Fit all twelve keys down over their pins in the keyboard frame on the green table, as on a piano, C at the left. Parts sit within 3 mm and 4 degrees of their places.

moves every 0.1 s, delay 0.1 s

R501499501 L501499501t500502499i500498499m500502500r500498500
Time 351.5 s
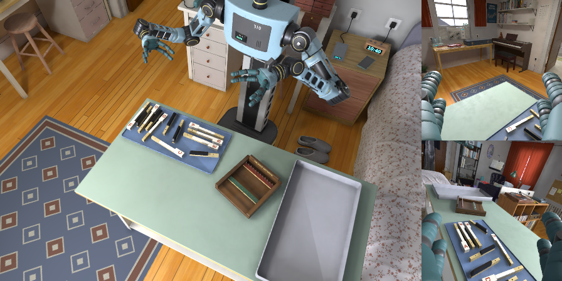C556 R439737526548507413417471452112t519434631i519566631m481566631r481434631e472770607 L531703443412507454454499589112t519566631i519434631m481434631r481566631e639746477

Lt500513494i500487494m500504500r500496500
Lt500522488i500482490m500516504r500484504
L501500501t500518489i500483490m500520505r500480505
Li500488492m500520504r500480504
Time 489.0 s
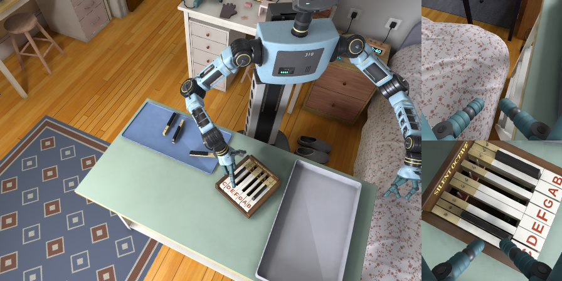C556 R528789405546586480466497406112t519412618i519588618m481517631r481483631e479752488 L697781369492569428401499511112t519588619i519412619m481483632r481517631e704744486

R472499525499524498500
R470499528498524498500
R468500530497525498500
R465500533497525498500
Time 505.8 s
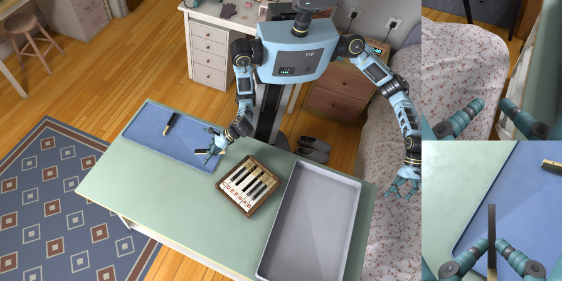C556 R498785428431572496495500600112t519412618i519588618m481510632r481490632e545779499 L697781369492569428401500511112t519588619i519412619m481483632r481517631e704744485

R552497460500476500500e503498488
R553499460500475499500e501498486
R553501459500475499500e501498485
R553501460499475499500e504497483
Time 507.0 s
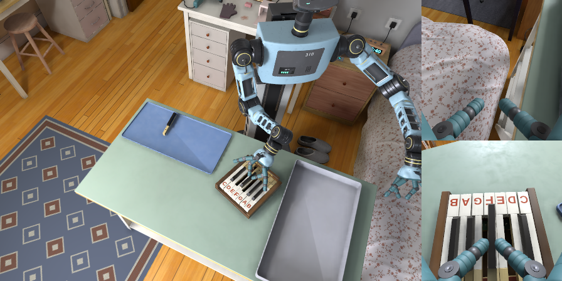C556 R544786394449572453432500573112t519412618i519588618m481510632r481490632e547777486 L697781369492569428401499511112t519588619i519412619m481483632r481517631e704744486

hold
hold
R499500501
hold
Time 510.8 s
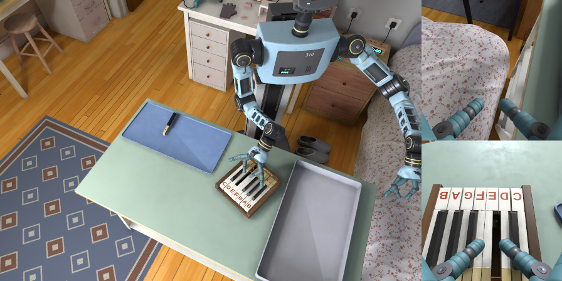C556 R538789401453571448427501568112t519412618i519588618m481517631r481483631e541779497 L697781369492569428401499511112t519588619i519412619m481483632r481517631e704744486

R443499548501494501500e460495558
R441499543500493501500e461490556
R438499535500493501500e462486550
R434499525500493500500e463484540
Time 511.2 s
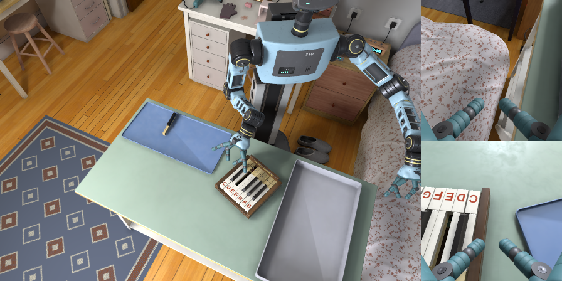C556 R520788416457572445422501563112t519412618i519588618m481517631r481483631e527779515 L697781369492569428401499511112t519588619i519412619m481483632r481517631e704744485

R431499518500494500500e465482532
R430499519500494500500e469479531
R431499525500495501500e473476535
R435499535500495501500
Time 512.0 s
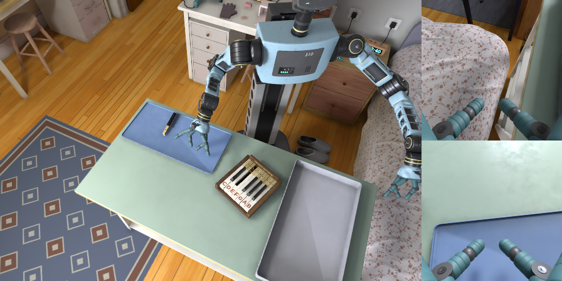C556 R478788435465572440414501551112t519412618i519588618m481517631r481483631e510763542 L697781369492569428401499511112t519588619i519412619m481483632r481517631e704744485

R470499568500495501500e548475537
R473500567500494501500e548481527
R470500564500493501500e540489515
R462502558500493501500e526501502
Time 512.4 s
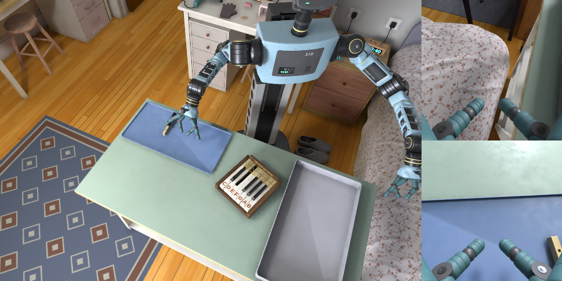C556 R467788456469572438411501545112t519412618i519588618m481517631r481483631e522753556 L697781369492569428401499511112t519588619i519412619m481483632r481517631e704744485

R454504552500493500500e511512492
R454509544500494500500e500520484
R460513536500495500500e494518484
R473516524
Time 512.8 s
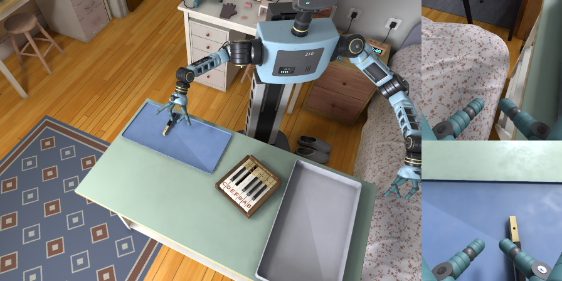C556 R454789473474572436408501538112t519412618i519588618m481517631r481483631e528755555 L697781369492569428401499511112t519588619i519412619m481483632r481517631e704744485

R485516514
R494511506
R498506502
hold
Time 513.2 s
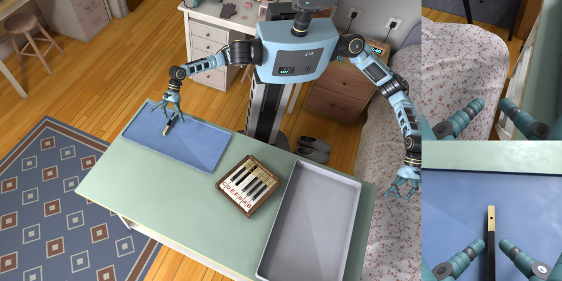C556 R447794480476572435407501536112t519412618i519588618m481517631r481483631e527758552 L697781369492569428401500511112t519588619i519412619m481483632r481517631e703744485

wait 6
R500500500
hold
hold
R501505501
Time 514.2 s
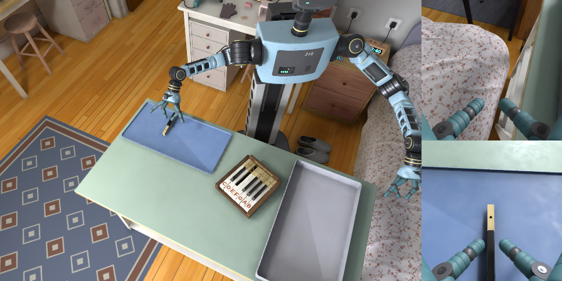C556 R447794479475572435407500536112t519412618i519588618m481517631r481483631e527758552 L697781369492569428401500511112t519588619i519412619m481483632r481517631e704744485

R502510502
R502514502
R501515502
R500513501
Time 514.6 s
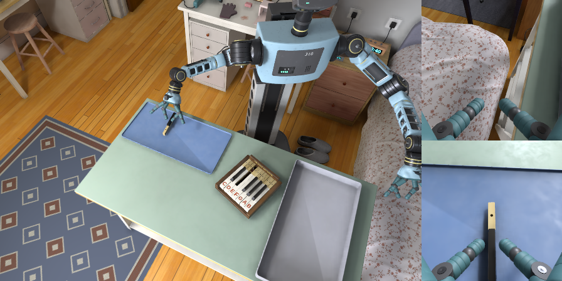C556 R447797480475572435407500536112t519412618i519588618m481517631r481483631e528759551 L697781369492569428401500511112t519588619i519412619m481483632r481517631e703744485

R500509501
R500505501
hold
hold
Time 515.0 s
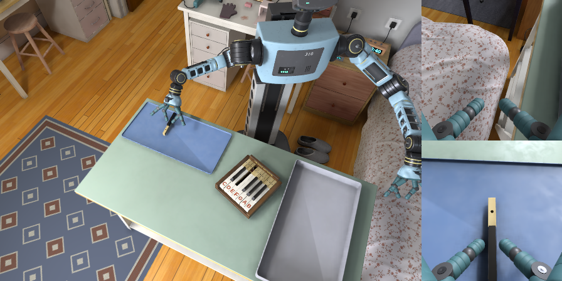C556 R447800480475572435407500536112t519412618i519588618m481517631r481483631e528760551 L697781369492569428401500511112t519588619i519412619m481483632r481517631e703744485

hold
Rm500493500r500507500
Rm500490499r500510499
hold
Rm500493499r500507499
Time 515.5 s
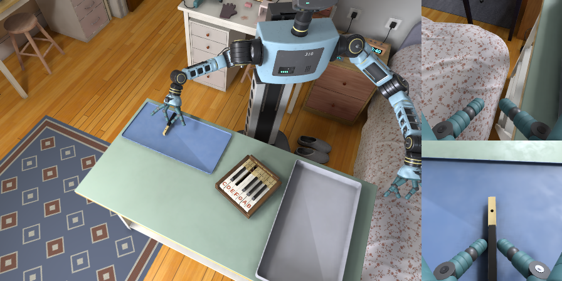C556 R447800480475572435407500536112t519412618i519588618m481512631r481488631e528760551 L697781369492569428401500511112t519588619i519412619m481483632r481517631e703744485

Rm500489497r500511497
Rm500486495r500514495
Rm500484494r500516493
Rm500483492r500518492
Rm500482492
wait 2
R499494501
R500486500
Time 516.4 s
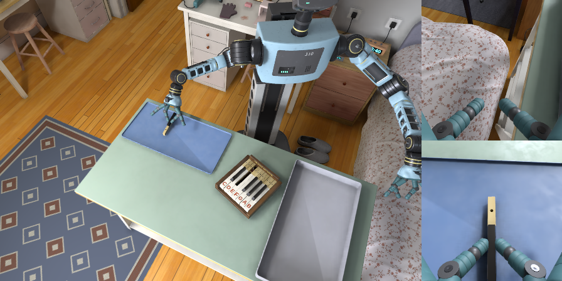C556 R447800480475572435407500536112t519412618i519588618m481510632r481490632e528760551 L697781369492569428401500511112t519588619i519412619m481483632r481517631e703744485

R503471497500498500500
R508460493500495500500
R520458483500488500500e492496503
R531465473500482500500e493503496
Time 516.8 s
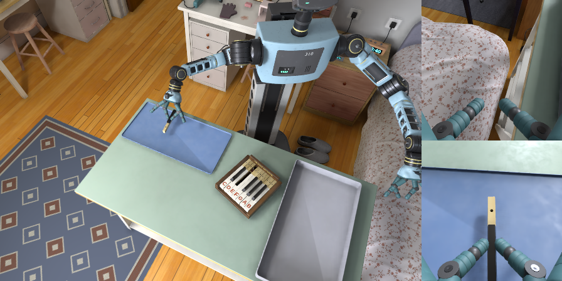C556 R449791479477572435406500533112t519412618i519588618m481510632r481490632e527758552 L697781369492569428401500511112t519588619i519412619m481483632r481517631e703744485

R540477464500477500500e492507493
R543487461499475500500
R545494460499474499500
R545498460499473499500
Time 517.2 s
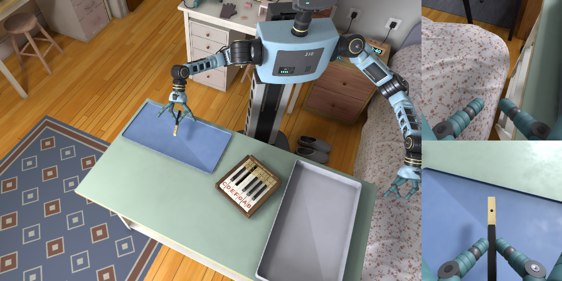C556 R462784467493572431400500510112t519412618i519588618m481510632r481490632e525759551 L697781369492569428401500511112t519588619i519412619m481483632r481517631e704744485

R546499460500473499500
R546500460500473500500
R546500461500473500500
R545500461499474500500
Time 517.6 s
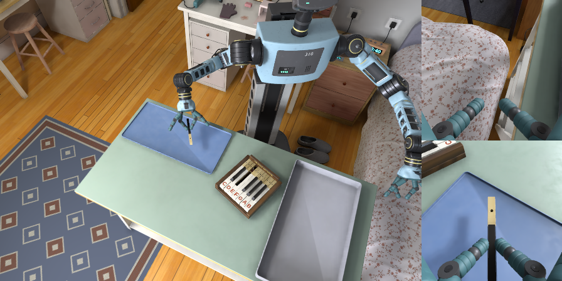C556 R477783454513573433402500480112t519412618i519588618m481510632r481490632e519760549 L697781369492569428401500511112t519588619i519412619m481483632r481517631e704744485

R545500461500474499500
R545500461500474499500
R544500462500473499500
R543500463499473499500e460501468
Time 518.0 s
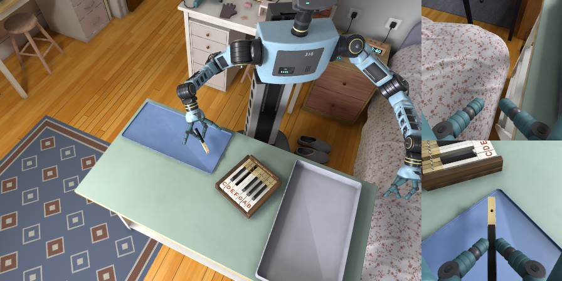C556 R492783442532573439412500453112t519412618i519588618m481510632r481490632e509762542 L697781369492569428401500511112t519588619i519412619m481483632r481517631e704744485

R541499464499474500500e459498464
R540499466500474500500
R537499468500474500500
R535500470500474500500
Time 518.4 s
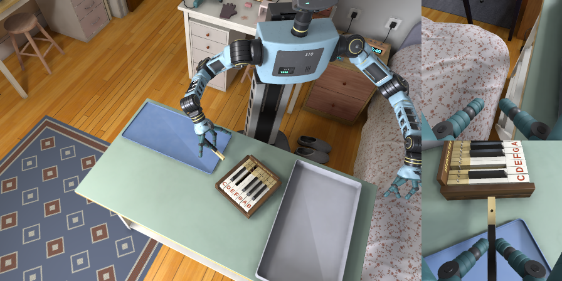C556 R506783430549573451429500430112t519412618i519588618m481510632r481490632e496762531 L697781369492569428401500511112t519588619i519412619m481483632r481517631e704744485

R532500473500474499500
R530500475499474499500
R527499477499474500500
R524499479499474500500
